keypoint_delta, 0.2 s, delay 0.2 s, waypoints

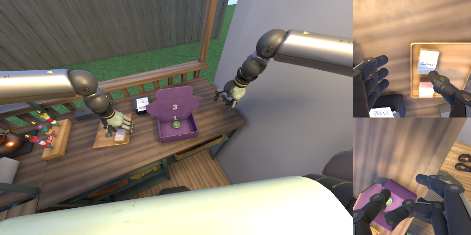R 245 454 430, -13 98 12, 72 18 -67, 6, tips 0 -45 145, 23 15 147, 0 -21 98, -23 14 147. L -290 533 319, -2 100 7, -100 -2 -8, 66, tips 0 36 145, 23 -48 147, 0 -48 147, -23 -47 147. Base. Head -7 53. Camera 657, 0 80 60, 100 0 0

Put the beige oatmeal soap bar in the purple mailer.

R500501500501500500501499500t500501500i500500499m500499501r500499500 L477531519494499499503500500t500501501i500500500m500500500r500500500 B500500500 E499501
